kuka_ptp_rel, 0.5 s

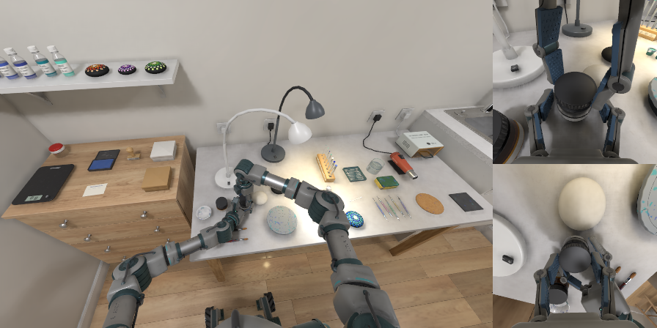R joints 80 22 -81 74 -105 89 -60, 586 -104 60, 1 0 -100, -93 -36 -1, 55. L joints 58 18 -88 89 -10 -37 -105, 586 -105 21, 74 -56 -38, -60 -80 0, 72. Torso joints 297. Camera 118 -16 848, 65 -13 -75, -20 -98 0

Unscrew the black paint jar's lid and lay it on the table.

R: PTP_REL {A1 0.40, A2 3.89, A3 1.30, A4 7.56, A5 0.74, A6 2.59, A7 11.09}
R: GRIP(41.2)
L: PTP_REL {A1 -0.15, A2 1.01, A3 -0.06, A4 1.91, A5 -0.08, A6 -0.91, A7 -0.08}
